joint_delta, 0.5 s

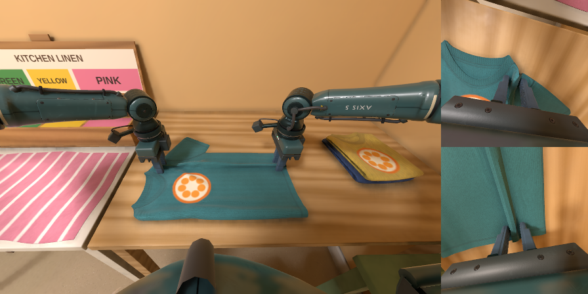R joints 108 48 -117 105 -82 74 -32, 452 -227 14, 0 0 -100, 100 -9 0, 24. L joints 105 32 -114 95 102 -73 -36, 480 143 14, 0 0 -100, 100 -8 0, 24. Torso joints 246. Base. Head -6 41. Camera 112 -8 402, 75 -7 -66, -10 -100 0

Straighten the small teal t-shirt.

R498501497505496499505497 L498502498507495504504496
